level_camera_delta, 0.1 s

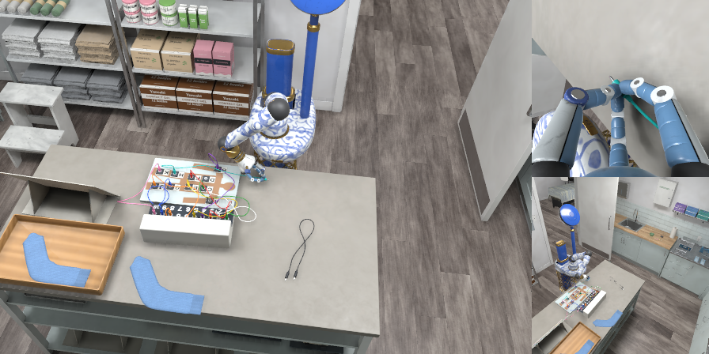R 9 1763 1488, 68 71 -18, -69 70 19, 1, tips 0 -6 143, 9 1 144, -10 1 144. Base. Camera 1796, 1 76 65, 100 -1 0

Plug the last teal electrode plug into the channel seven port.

R500499500500500500510t500514491i476490482m523491483 B500500500
